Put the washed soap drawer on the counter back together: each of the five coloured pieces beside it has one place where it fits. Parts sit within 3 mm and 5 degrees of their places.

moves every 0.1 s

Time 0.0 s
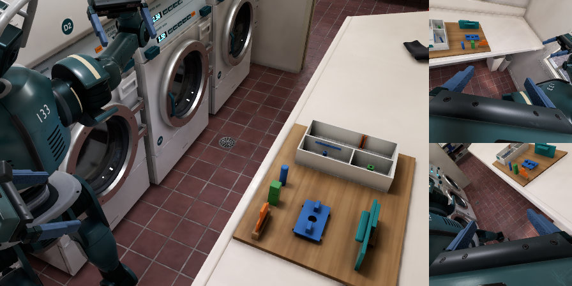C541 R431630359554559560565516426110e365658297 L445605460541559430418490443110e429637537

hold
B502502500
B508509500
B515517500
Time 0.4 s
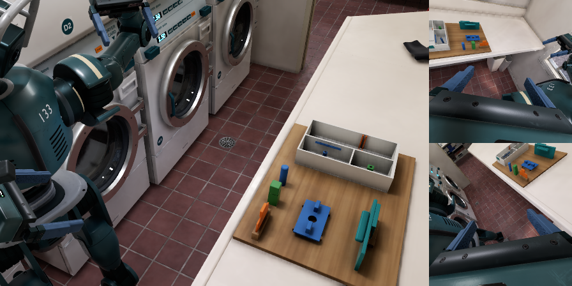C541 R433630359555558560565516426110e367658297 L447605460542559431418490443110e431637537

B521524500
B526529500
B528531500
B527530500
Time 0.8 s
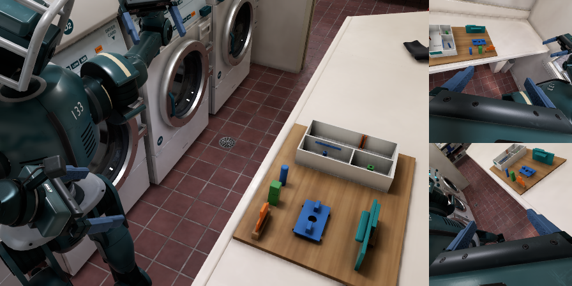C541 R450630363554559560565516426110e382658300 L465605464541559431418490443110e447637540

B523526500
B517520500
B511512500
hold
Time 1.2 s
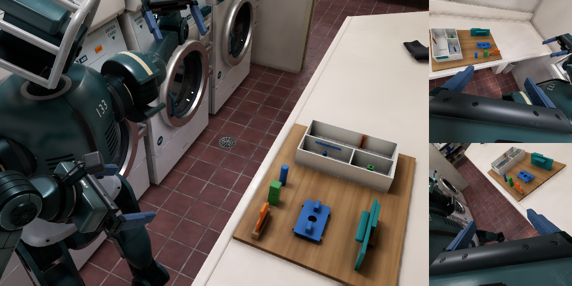C541 R461630365554559560565517426110e394658303 L475606466541559430418490443110e459637542

hold
hold
hold
hold
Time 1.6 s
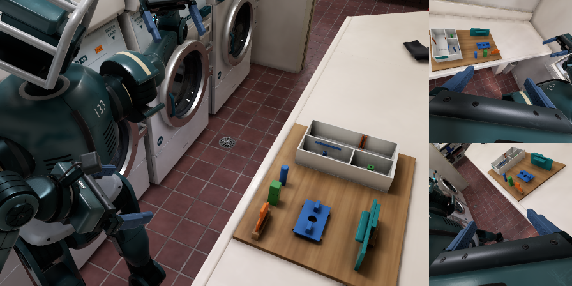C541 R460630364554558560565516426110e394658303 L474605465541559430418490443110e459637542

hold
hold
hold
hold
L509504492
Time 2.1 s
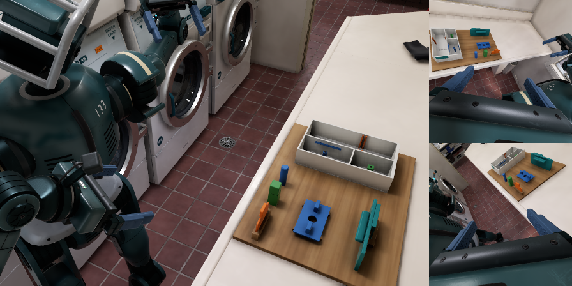C541 R460630365554559560565516426110e394658303 L475605465541559430418490443110e459637542

L519508484
L528513476
L534516472501499500500
L536517470501498501500
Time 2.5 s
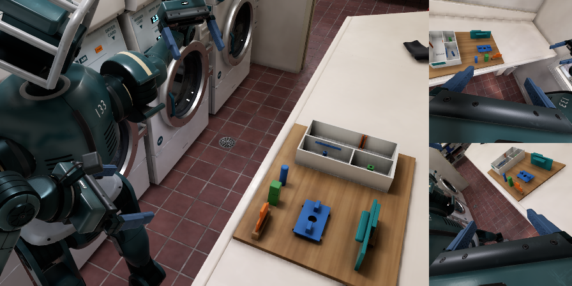C541 R460630364554559560565516426110e394658303 L488612455542560432419490442110e464637541

L536517470
L536518469501498501500
L537520469502497501500
L537520470502496501500
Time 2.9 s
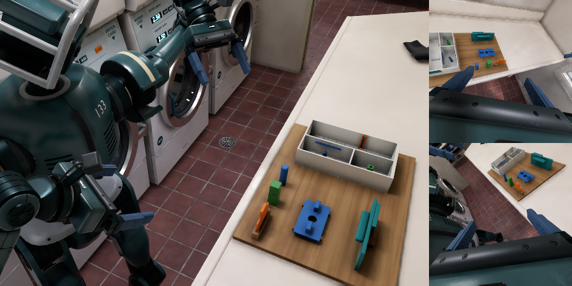C541 R460630364554559560565516425110e394658303 L504620441543563435421490439110e474632537

L536520471501496501500
L536520471502496501500
L536520471502495501500
L538522470502494502500
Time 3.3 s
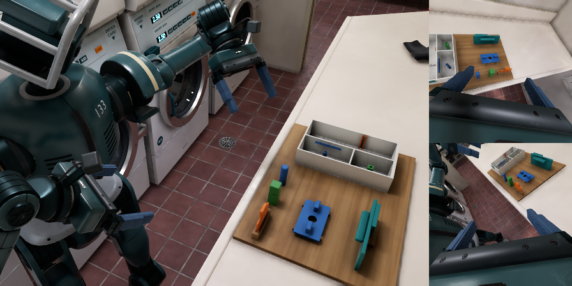C541 R460630365554559560565516425110e394658303 L520629429545566439425490434110e493635526

L537523471503494502500e543523458
L536522472504494502500
L535522472504493502500
L536524472504493503500
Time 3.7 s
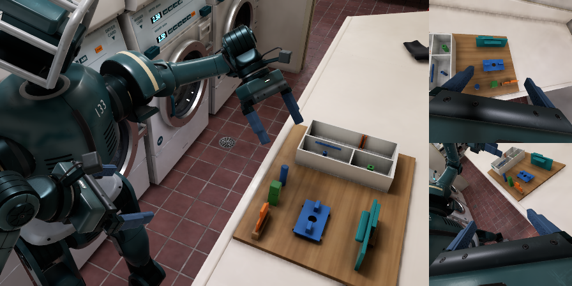C541 R460630364554559560565516425110e394658303 L536640417547571448432492427110e509644508

L536525473504493503500
L536525473504492503500
L536525473505492503500
L535525473505492503500
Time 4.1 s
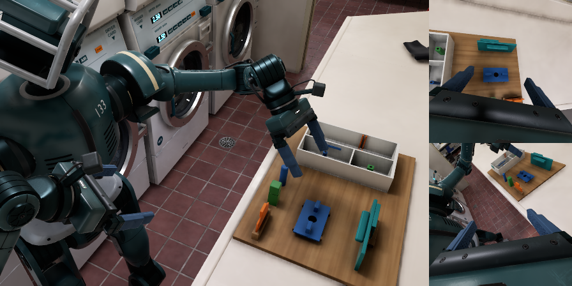C541 R460630364554559560565516425110e394658303 L551651405548577458441494420110e516650492

L535527473505491503500
L534527474505490504500
L534527474506490504500
L530524478505492503500
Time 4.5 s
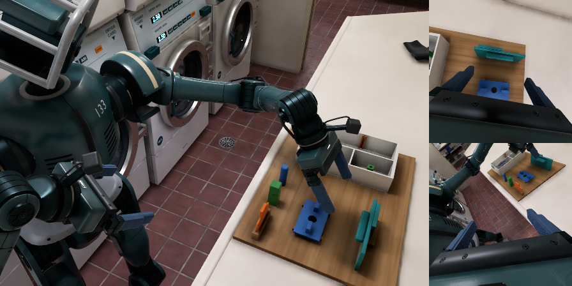C541 R460630364554559560565516425110e394658303 L566663394548583471452498412110e520652475

L525520482504493502500
L517513489503495502500
L510507494502497501500
L506504497501498500500
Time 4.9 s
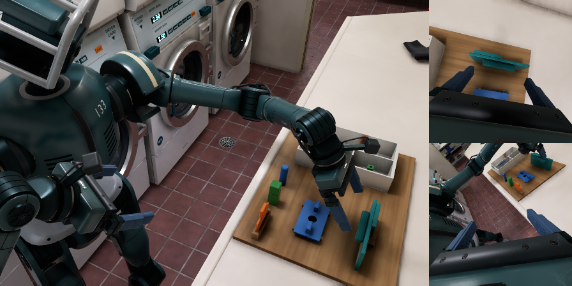C541 R460630364554559560565516426110e394658303 L572668390548585478458500409110e521652466

L504503497500498500500
L503501498
hold
hold
hold
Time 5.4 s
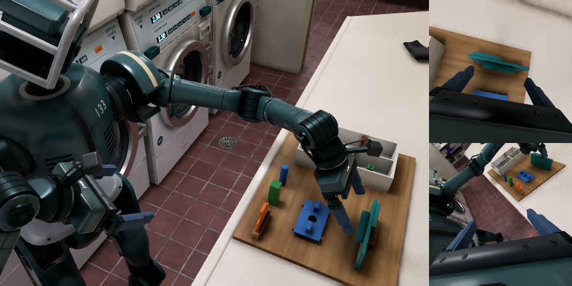C541 R460630364554559560565516426110e394658303 L573669389548585478459500409110e521652464

L503508500
L507517500501500501500
L510522499
L510521497
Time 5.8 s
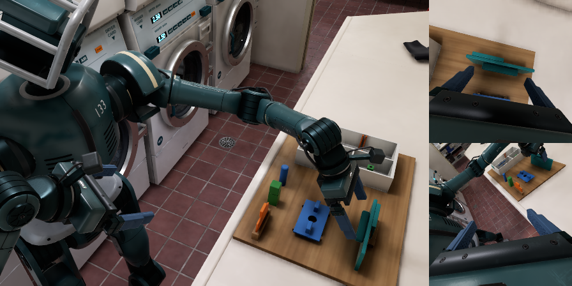C541 R460630364554559560565516426110e394658303 L576674389548585479459501409110e520654464

L509518497
L507514497
L505509498
L502504499500500500460
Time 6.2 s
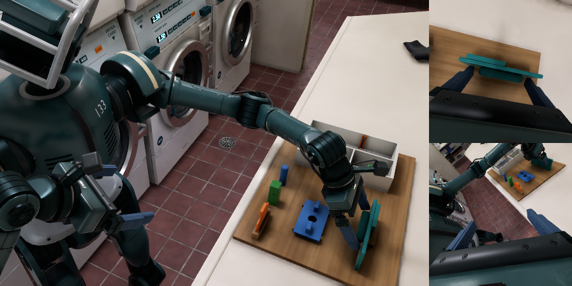C541 R460630364554559560565516426110e394658303 L579681388547586479459501409110e520656463

L501501499500500500460
L501501499500500500460
L501501500500500499460
L500500500500500499460
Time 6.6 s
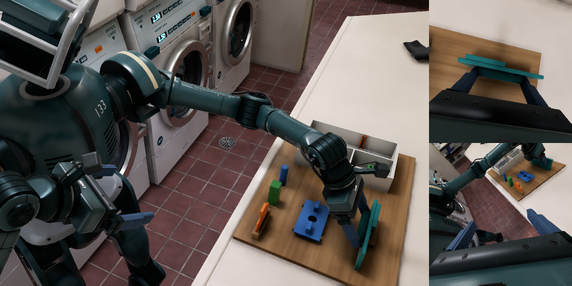C541 R460630364554559560565516426110e394658303 L579681387547586479459501409090e520656462

L500500500500500500490
L500500500500500500490
L500500500500500500490
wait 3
L500491500
L500480501
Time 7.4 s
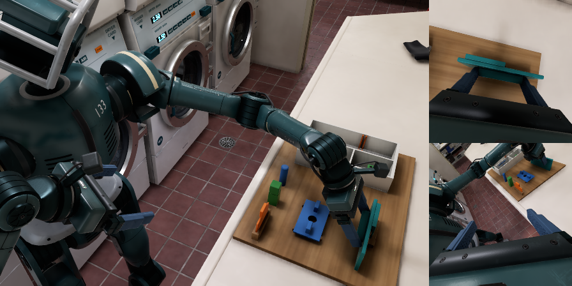C541 R460630364554559560565516426110e394658303 L579680388548585479459501409089e520656462

L499468504
L497462510
L492470526
L488483542
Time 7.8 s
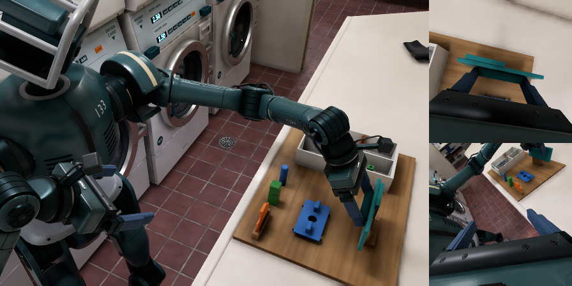C541 R460630364554558560565517426110e394658303 L578666393548585479459501409089e521650466

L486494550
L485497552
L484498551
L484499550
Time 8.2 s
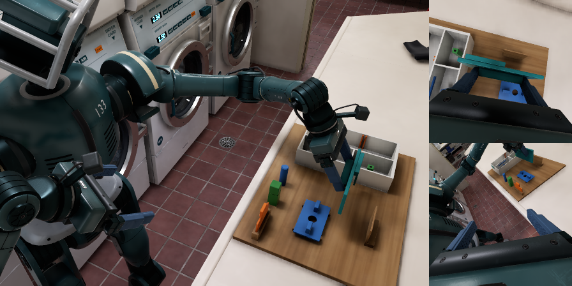C541 R460630364554558560565517426110e394658303 L571664414548585479459501409089e518651487

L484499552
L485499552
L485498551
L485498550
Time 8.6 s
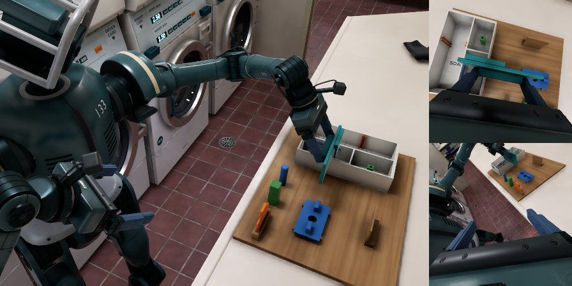C541 R460630364554558560565517426110e394658303 L564663437548585479459501409089e508647510

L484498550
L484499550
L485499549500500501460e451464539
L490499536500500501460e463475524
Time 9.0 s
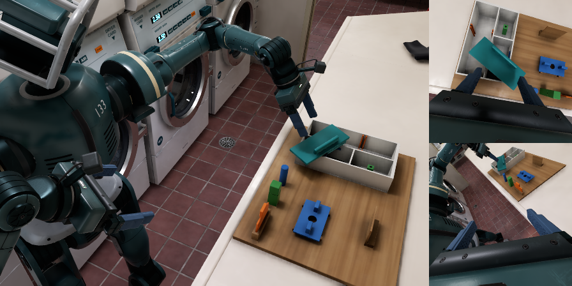C541 R460630365554558560565516426110e394658303 L557662458548585479459500409079e488632530

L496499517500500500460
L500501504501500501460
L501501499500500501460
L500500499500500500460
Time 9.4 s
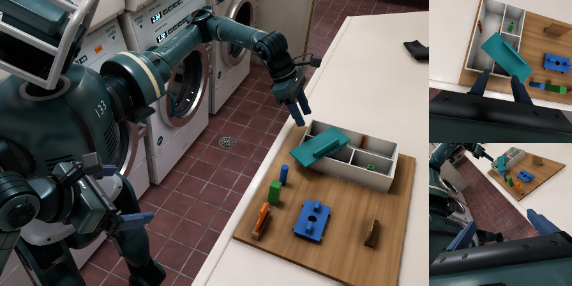C541 R460630364554559560565517426110e394658303 L556662463547585479459500409044e483629532

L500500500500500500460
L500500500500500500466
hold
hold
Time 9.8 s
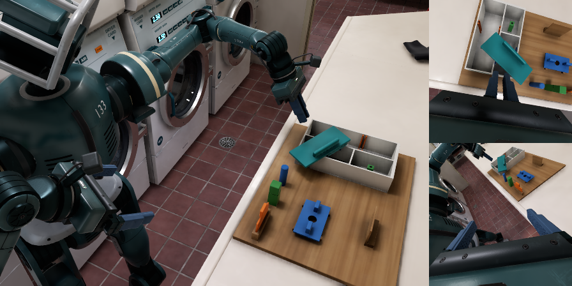C541 R460630364554559560565516426110e394658303 L555662463548585479459500409008e483629532

hold
L501492499501501501500
L502485498503502503540
L505486494506503505540
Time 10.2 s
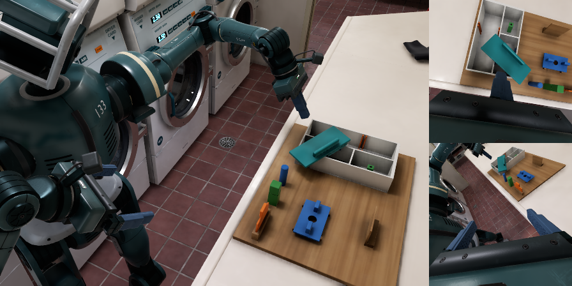C541 R460630365554559560565516426110e394658303 L556659462545587479457501410003e486631531

L508490491509505508540
L510497489512508511540
L510502487514509513540
L509504487513508512540e536515452
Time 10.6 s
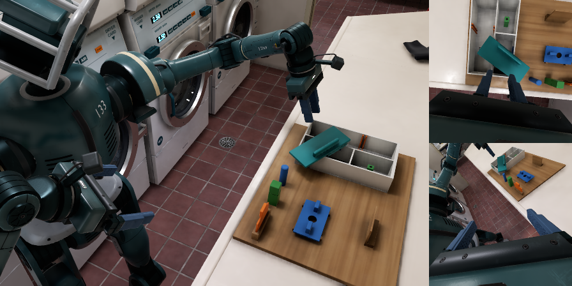C541 R460630365554559560565516425110e394658303 L560657458529595490447507415039e505644514

L508504487512507511540e523496466
L507504489512507510540e516481476
Re500501500 L508504490512508510540e512474478
Re500500500 L509504490512508510540e511471477
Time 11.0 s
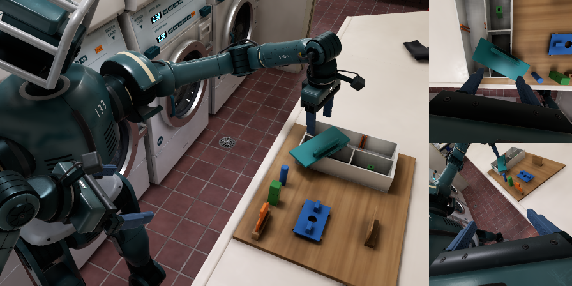C541 R460630365554559560565516426110e394658303 L563659453512599505436511424075e514638501

L509504489512507511535e510470472
L509506488513508512500e510469465
L511507488514509513500e508470458
L511507489514508512500e506474454
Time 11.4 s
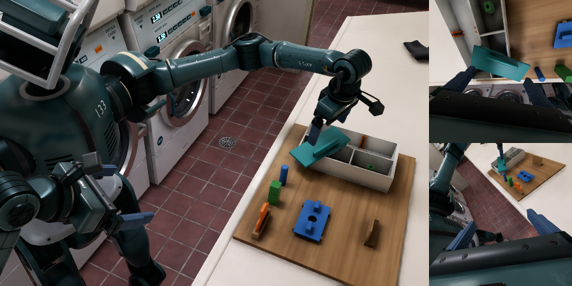C541 R460630365554559560565516425110e394658303 L567661447495597523425512435110e518625485

L508506492511507509500e503483462
L505506496507505506500e502493474
L503506498505503504500e501498482
L502505499
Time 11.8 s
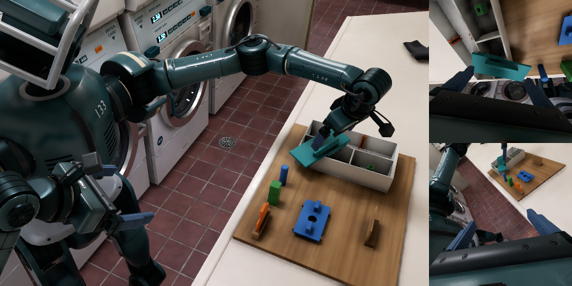C541 R460630365554559560565516426110e394658303 L570663445487593535419510442110e519621472

L501503499
L500502500500500500500
hold
hold
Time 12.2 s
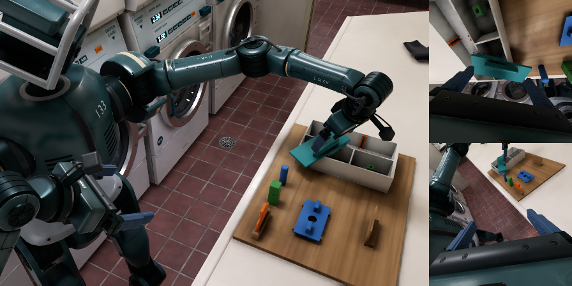C541 R460630365554559560565516426110e394658303 L570664445486592536419510443110e519621472

hold
L498507503e498497507
L495515507500500499500e499496513
L495517508
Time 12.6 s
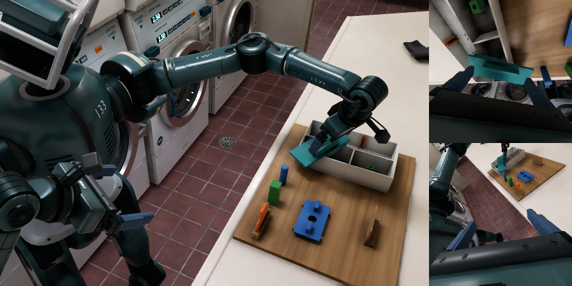C541 R460630364554558560565516426110e394658303 L569668447487592536419511443110e519620474

L497515506
L498514505
L498512504
L499507503
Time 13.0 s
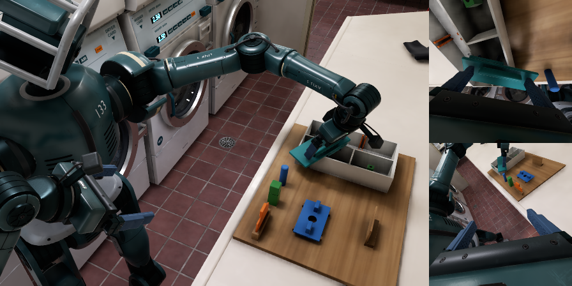C541 R460630364554559560565516426110e394658303 L568674449487592536419511443110e519622479

L500504502500500500460
L500502501500500500460
L500502501500500500460
L500501500499500500460
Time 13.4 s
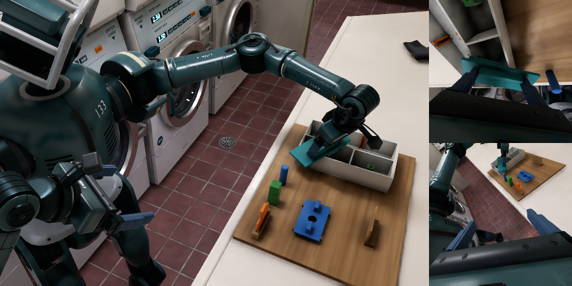C541 R460630364554559560565516426110e394658303 L568675449487592536419511443090e519622479

L499501500499500500460
L500501500500500500490
L500501500500500500490
L500501500500500500490
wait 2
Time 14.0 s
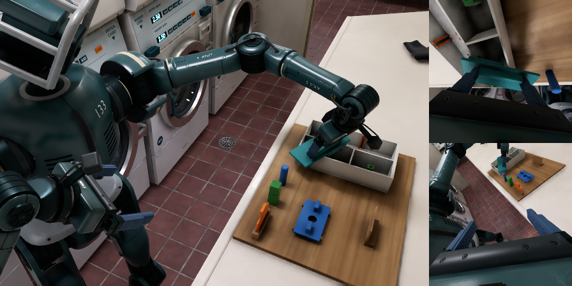C541 R460630364554559560565516426110e394658303 L568675449488592536419511443089e519622479

L500491500
L500481501499500499500
L498471502496499495500
L496468505492497492500
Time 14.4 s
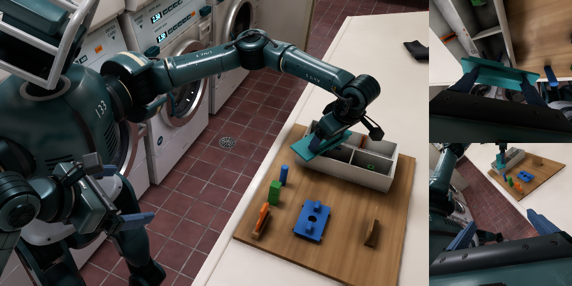C541 R460630364554559560565517426110e394658303 L568668449490594534419512442089e518620482

L495475508487496487500
L494485510484496483500
L492493511482495481500
L491496512480494480500
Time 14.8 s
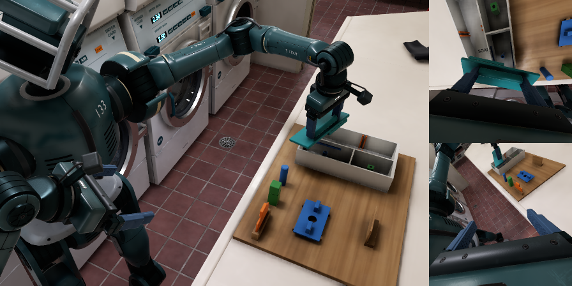C541 R460630364554558560565517426110e394658303 L565660453509598515426517435089e510622503

L491500512480495480500
L492502512480495479500
L492503512480495479500
L492503513480495479500
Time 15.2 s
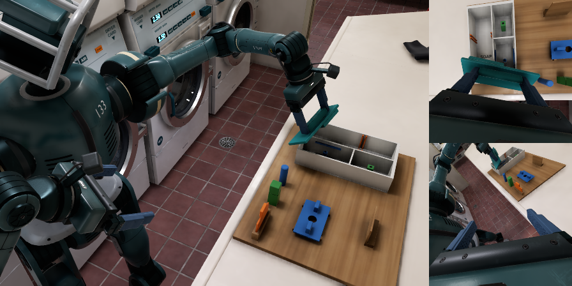C541 R460630364554558560565517426110e394658303 L561661459544589486439518423089e496637524

L491502513480495479500e454545533
L491502513480494480500e452548525
L491502513480495480500
L491502513482496481500
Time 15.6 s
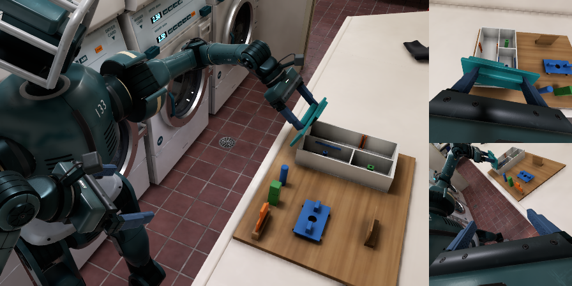C541 R460630365554559560565517426110e394658303 L557662464571563468451511414089e475657535

L492503512485496484500
L494504510487496487500
L495507508490497489500e467529496
L496510506492498491500
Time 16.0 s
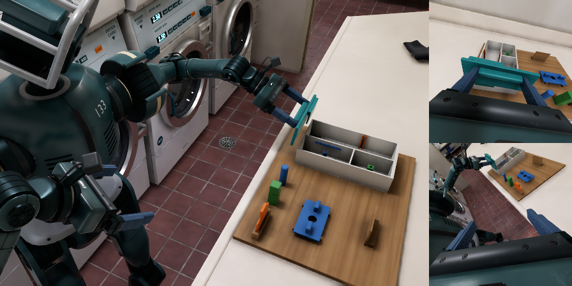C541 R460630364554559560565516426110e394658303 L554664469584539462458504410089e456671536

L497512504494499494500
L498513502497499497500
L499511501
L500507500499500500500
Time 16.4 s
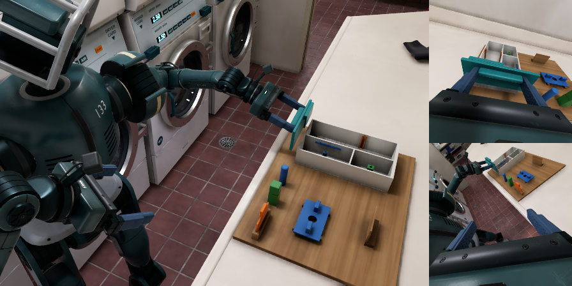C541 R460630364554559560565516426110e394658303 L553669470587532462459501409089e449677534

hold
L500502500
hold
hold
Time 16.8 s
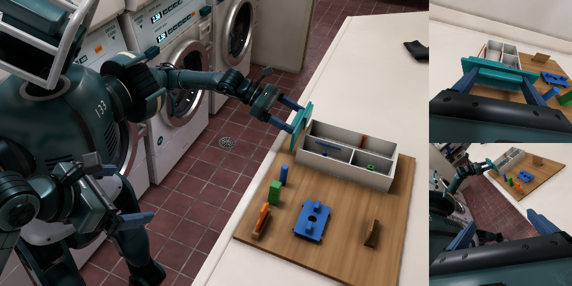C541 R460630364554559560565516426110e394658303 L553670470587532461459501409089e449677534

hold
L501500500
L503501499
L504502498
L504502498
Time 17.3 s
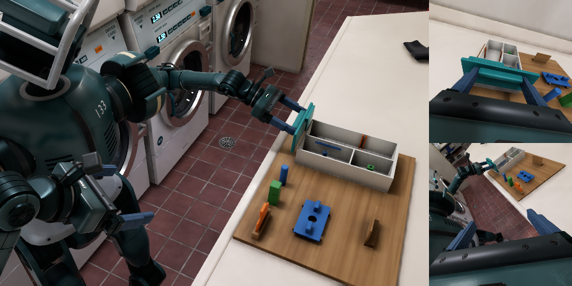C541 R460630364554559560565516426110e394658303 L555671470587532461459501409089e450677533

L504503498
L504504498
L503504499
L501504500
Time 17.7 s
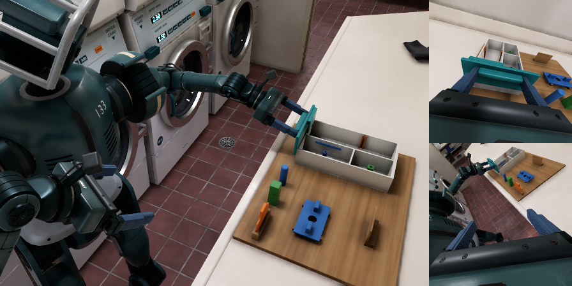C541 R460630364554559560565516426110e394658303 L556672469587532461459501409089e451677533

L500505500
L500506500
L500505500
L500505500
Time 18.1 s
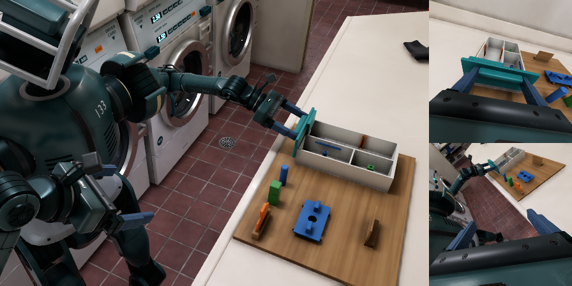C541 R460630364554559560565516426110e394658303 L556675469587532461459501409089e451678533

L500506500
L500506500
L500505500
L500505500
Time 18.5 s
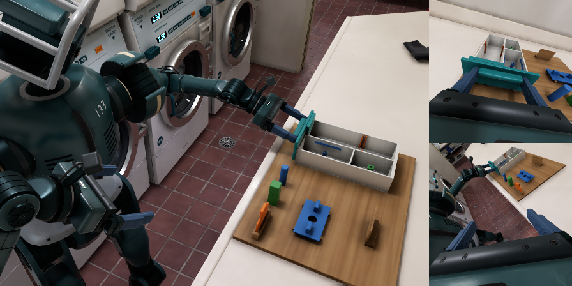C541 R460630364554559560565516426110e394658303 L556677469587532461459501409089e450679532

L500505500
L500505500
L500505500
L500505500
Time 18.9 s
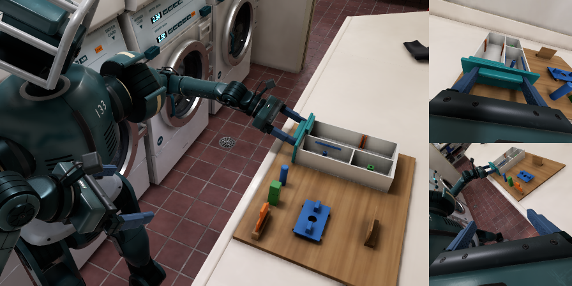C541 R460630364554559560565516426110e394658303 L556680469587532461459501409089e449680532

L500504500500500500521
hold
hold
hold
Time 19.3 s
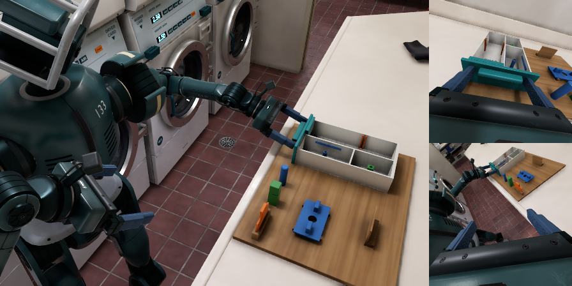C541 R460630364554559560565516426110e394658303 L556680469587532461459501409110e448680532

hold
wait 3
L496493502
L490486502501500501460
L484480496502499505460
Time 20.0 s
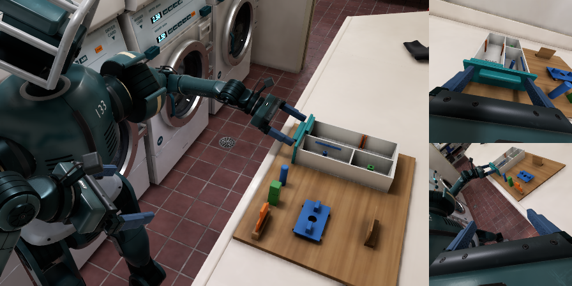C541 R460630364554559560565516426110e394658303 L554678470586533462459501409105e447678533

L482479487503498509460
L484486478505497513460
L487494471506496515460
L488497468506496516464
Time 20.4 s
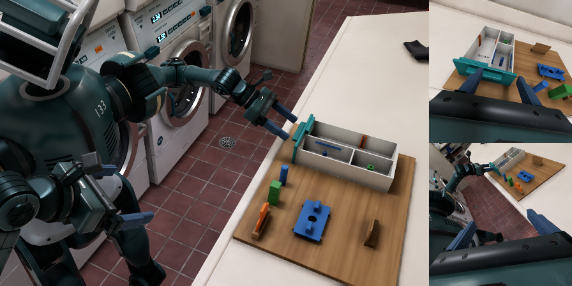C541 R460630365554559560565516426110e394658303 L547671461580550468463500407069e462671535

L487498469506496516500
L487497470506495517500
L487498469506495517500
L488499469506496516500
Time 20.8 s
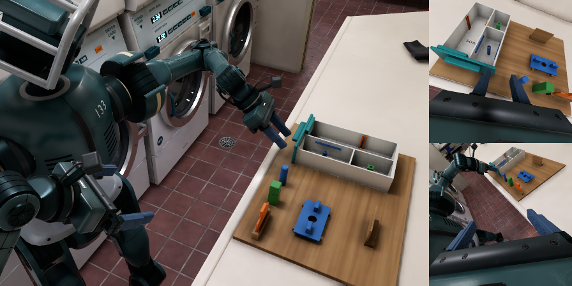C541 R460630365554559560565516426110e394658303 L542670447567571478470499405042e487649530

L487499469506496515500
L488500472505496514500
L491502476504497512500
L495504483503498509500
